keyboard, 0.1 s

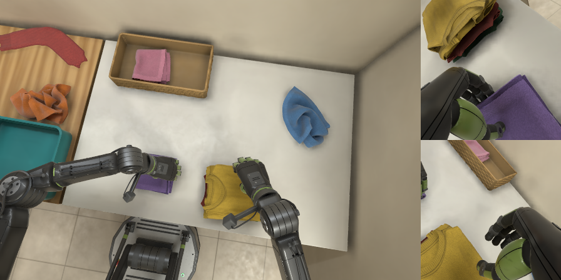R 89 710 20, -7 100 -2, -26 1 96, 32, tips 15 23 125, 21 71 125, 4 71 125, -13 71 122, -28 73 109. L -172 863 39, -22 98 4, -96 -22 19, 37, tips 15 -21 124, 21 -73 126, 4 -73 125, -12 -73 121, -27 -75 109. Base. Camera 897, 0 98 19, 100 0 0

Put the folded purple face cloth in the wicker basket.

L> d4 r1 s1
